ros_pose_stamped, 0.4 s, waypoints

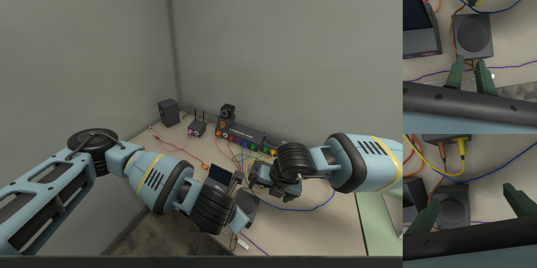R 347 -238 122, 12 -5 -99, -41 -91 0, 106. L 291 -110 127, 31 -43 -85, -79 -62 2, 21. Base. Head 0 40. Camera 113 0 591, 76 0 -64, 0 -100 0
right_pose: {position: {x: 0.3474, y: -0.2376, z: 0.1221}, orientation: {x: 0.975, y: -0.212, z: 0.067, w: 0.012}}
right_gripper: {position: 0.1059}
left_pose: {position: {x: 0.2906, y: -0.1098, z: 0.1270}, orientation: {x: 0.865, y: -0.419, z: 0.244, w: 0.130}}
left_gripper: {position: 0.0212}
base: {forward: 0.0000, left: 0.0000, turn_left: 0.000}
head: {pan: 0.001, tilt: 0.701}

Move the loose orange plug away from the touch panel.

right_pose: {position: {x: 0.3588, y: -0.3669, z: 0.1165}, orientation: {x: 0.977, y: -0.041, z: 0.209, w: 0.008}}
left_pose: {position: {x: 0.3506, y: -0.1077, z: 0.1518}, orientation: {x: 0.755, y: -0.602, z: 0.200, w: 0.168}}
